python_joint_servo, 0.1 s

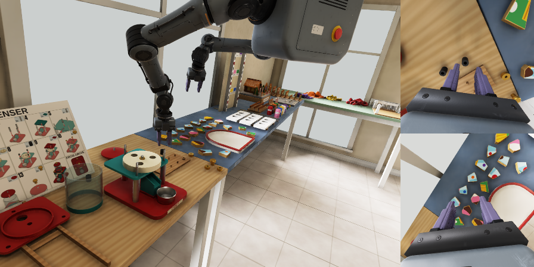R joints 65 -5 -65 46 -72 -54 -43, 626 27 280, 36 -10 -93, -25 -97 0, 57. L joints 52 44 -94 81 -52 -19 -74, 413 275 64, 0 -5 -100, -25 -97 5, 36. Torso joints 767. Base. Camera -614 739 550, 79 -51 -35, -50 -86 12
right.servo_j([1.135, -0.095, -1.140, 0.800, -1.256, -0.948, -0.745])
right.gripper.move(0.057)
left.servo_j([0.902, 0.760, -1.645, 1.409, -0.911, -0.326, -1.287])
left.gripper.move(0.036)
torso.move(0.767)
base.move(0.000, 0.000, 0.000)

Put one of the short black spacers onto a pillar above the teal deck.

left.servo_j([0.910, 0.736, -1.661, 1.377, -0.928, -0.353, -1.297])
